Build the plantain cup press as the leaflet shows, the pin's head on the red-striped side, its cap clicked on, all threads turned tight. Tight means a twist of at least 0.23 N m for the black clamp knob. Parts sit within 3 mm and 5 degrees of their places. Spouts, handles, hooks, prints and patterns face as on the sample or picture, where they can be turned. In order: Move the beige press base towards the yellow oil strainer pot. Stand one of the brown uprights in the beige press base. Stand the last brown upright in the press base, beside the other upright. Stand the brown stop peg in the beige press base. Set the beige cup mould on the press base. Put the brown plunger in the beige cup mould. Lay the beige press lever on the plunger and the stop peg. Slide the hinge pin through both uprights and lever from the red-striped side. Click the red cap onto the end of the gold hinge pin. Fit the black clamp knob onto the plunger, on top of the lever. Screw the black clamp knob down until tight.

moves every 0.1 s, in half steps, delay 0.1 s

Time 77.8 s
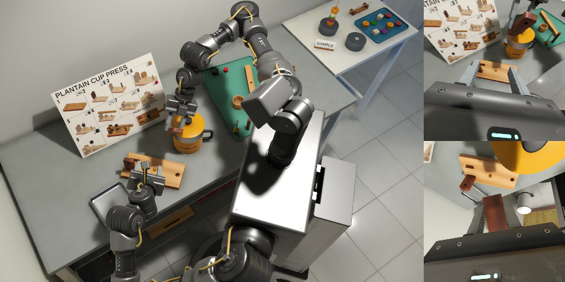C558 R483803443472584453594533502038e548734519 L467793404497553585596524488060e461786291

R444514400471506493500
R439518413474506494500e431542465
R439524426476506494500e438538464
R445528442480504496500
R459526458487504498500
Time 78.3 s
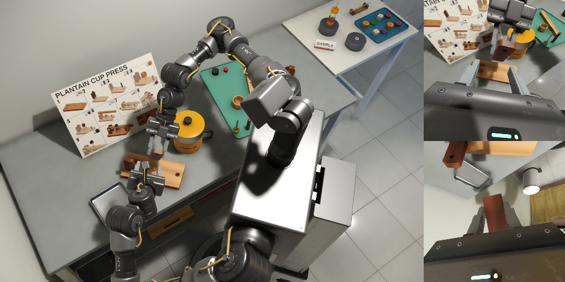C558 R469808420475573437596525491038e528744511 L467793404497553585596524488060e461786291

R475520477
R487514488
R495508497500500500500
hold
R501500502
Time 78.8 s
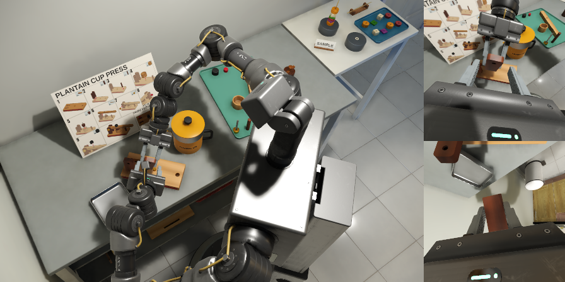C558 R463812415474571434596524488038e522750506 L467793404497553585596524488060e461786291

hold
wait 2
L501502504
L502508512
L501514523
L501520528
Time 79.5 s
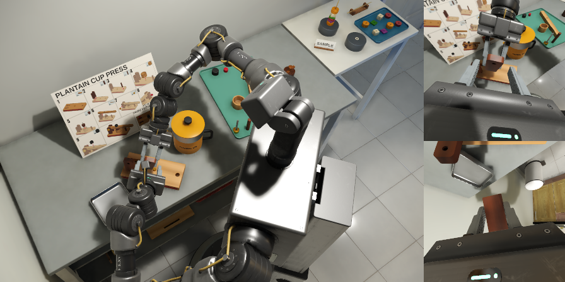C558 R464812415474571434596524488038e523750506 L467794405497553585596524488060e461787292

L501520528
L501518526501500502500
L501510517
L499506508
L500502503
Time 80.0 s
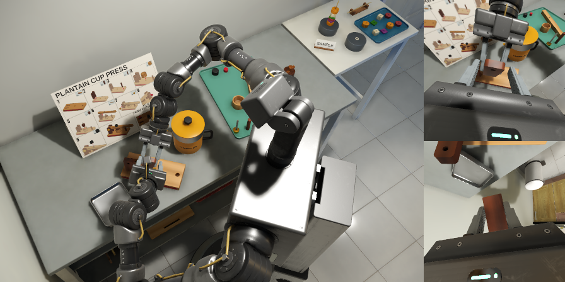C558 R464812416474571434596524488038e523750506 L467799412497552585596525488060e464791297

hold
R500500500
L500500500500500500460
L500500500500500500460
L500500500500500500460
L502500499500500500460
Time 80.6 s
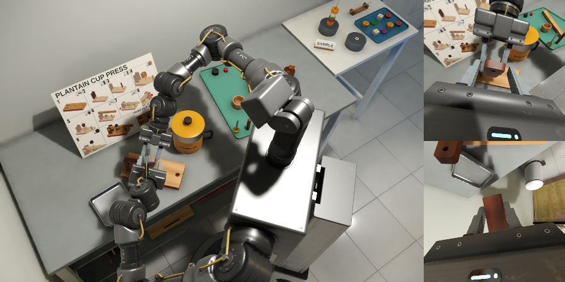C558 R464812416474571434596524488038e523750506 L467799412497552585596525488050e465791298

L502500499500500500461
hold
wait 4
R500500500500500500518
hold
hold
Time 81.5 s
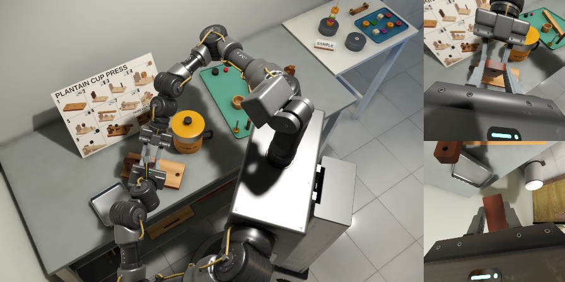C558 R464812415474571434596524489038e522750506 L467799412496552585596525489039e465791298

hold
L500498500
hold
R501496502
R502492506 L497498497
R506484513 L493494501499500498500
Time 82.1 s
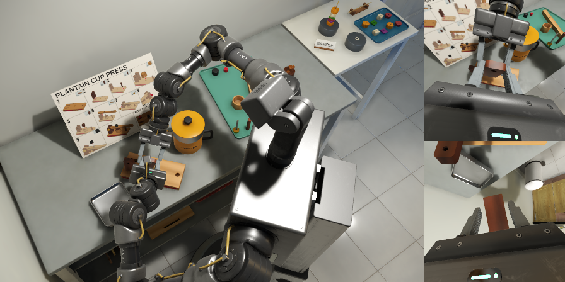C558 R464812416474571434596524489056e523750506 L467799412497552585596525488039e465791298

R509476523 L484488509495502497500
R516468534 L474486525492502494500
R522462542503498503500 L464486544489504491500
R533464548506494508500 L457498560485504489500
R544468549512488514500 L453514571483504486500
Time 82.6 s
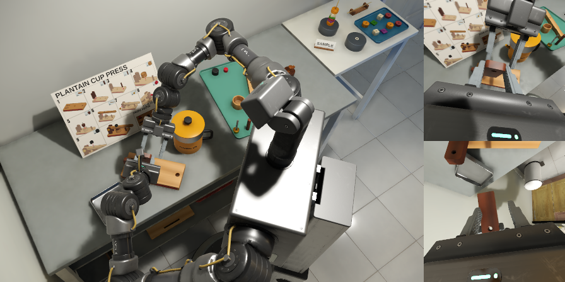C558 R467805422474571435596525489056e528745511 L462797417500557582597520486039e459784304

R551476551517484517500 L456534572483504486500
R555484556520482520500 L456548569484504487500
R552488558522480520480 L460560561487504490500
R549494564524480522500 L466572553489504491500
R543498569524478522500e568472518 L472580542491502492500
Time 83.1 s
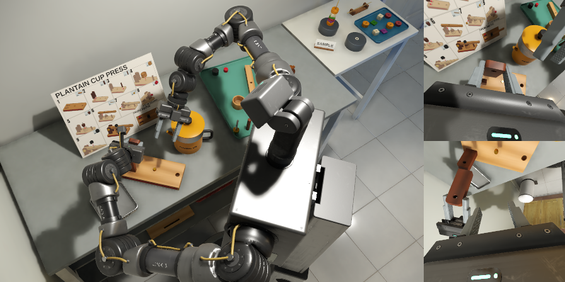C558 R479800437471576442591540507056e545737518 L450806435511567573598506479039e455773326

R537502574524478519500 L479584531493500495500
R538502578524478519500 L487578522496500498500
R540506581523478517500 L492564512497500500500
R547508583524478516500 L495546504
R553508584526478518500 L498530501
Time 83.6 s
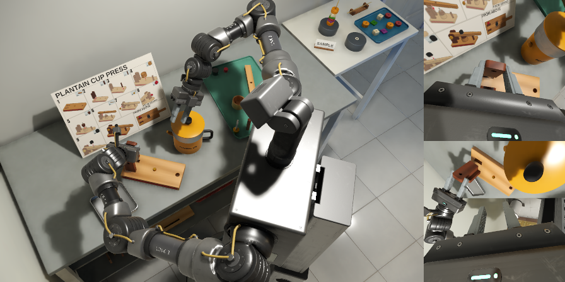C558 R490800456467582453579552534036e564732522 L445825442516571569597500478039e459772338

R561510582526478518500 L500516500
R567512579526478515500
R575512576526476515500
R579514572524476513500
R587516568524478513500
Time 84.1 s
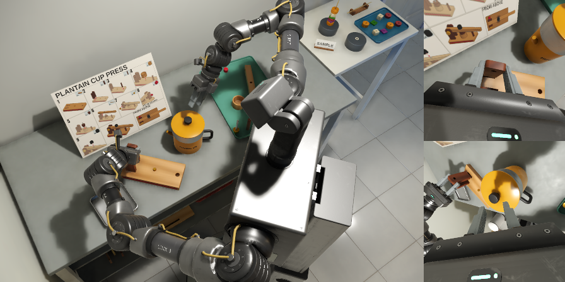C558 R506803477462586465561551560036e589728521 L445829443516571569597500478039e460773339

R589516561524478513500
R592518553526478512500e600476460
R594520546528476511500e597482454
R598522535528476511500e592476448
R599524524526476509500e587474445
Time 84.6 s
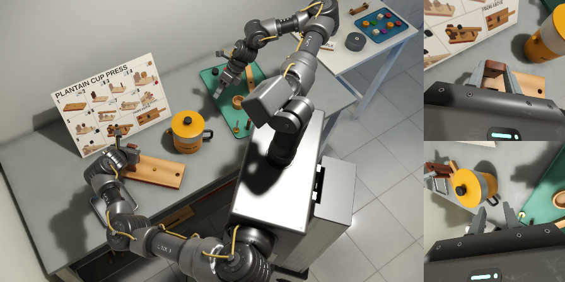C558 R529807493459588477542541581036e615721511 L445829443516571569597500478039e460773339

R594524509526476509500e577480442 L499498498
R590530495529476509500
R578532478528476508500
R569538467528476508500
R555542463526476506500e552522448
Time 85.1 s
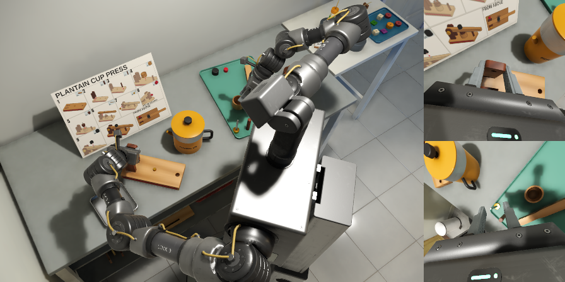C558 R553815494455589489520522595036e635717496 L445829443516571569597500478039e460773339

R544548465526478506500
R531552471522480505500
R519550479515486503500
R511540488510490499500
R505528496506496500500
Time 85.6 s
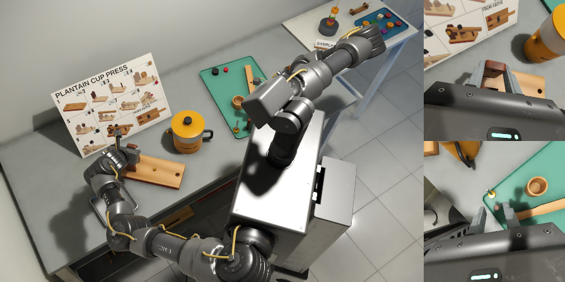C558 R563827486452587499502502600036e645726485 L445829443515571569597500478039e460773339

R500514500
R502506499500500500500 L500500500
hold
hold
hold
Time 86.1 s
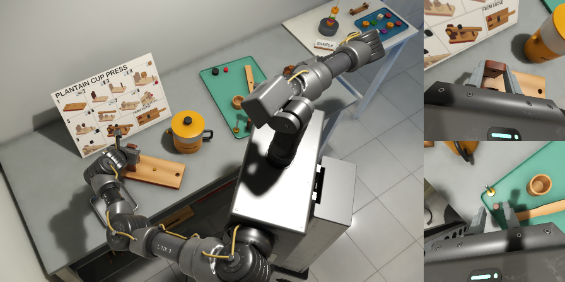C558 R564831486452587500500500600036e646729484 L445829443515571569598500478039e460773339

hold
L500502500
L499504498
L499506498502500499500
L497508497
L496510498
L497510500
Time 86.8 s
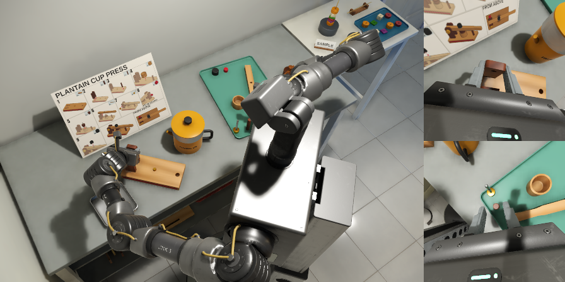C558 R564831486452587500500500600036e646729484 L445831442516570569597500478039e460774339

L500510500
L502510499
L502514499
L500518500
L500522500
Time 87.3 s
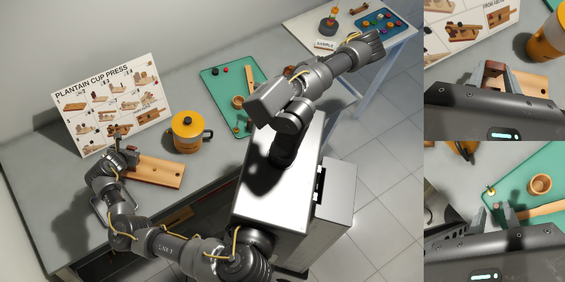C558 R564831485451587500500500600036e646729484 L445832442515570570598501478039e460774340

L500526500
L500530500
L498536501
L498540501
L498544501
